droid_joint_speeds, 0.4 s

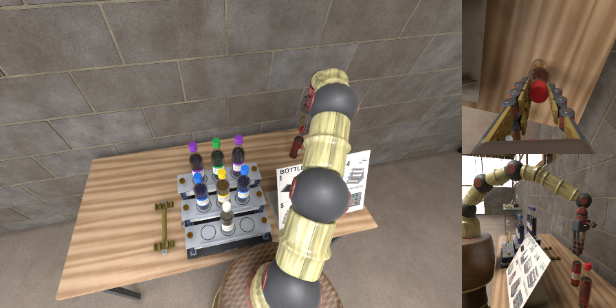R joints 48 42 19 56 0 63 -138, 538 -565 962, 0 0 -100, 100 -1 0, 27. Torso joints 229. Base. Camera 44 146 1716, 55 -31 -77, -50 -87 0

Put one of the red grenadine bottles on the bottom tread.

[0.00, -0.02, -0.01, 0.01, 0.00, 0.02, 0.00, 0.88, 0.000, 0.000, 0.000, 0.000]
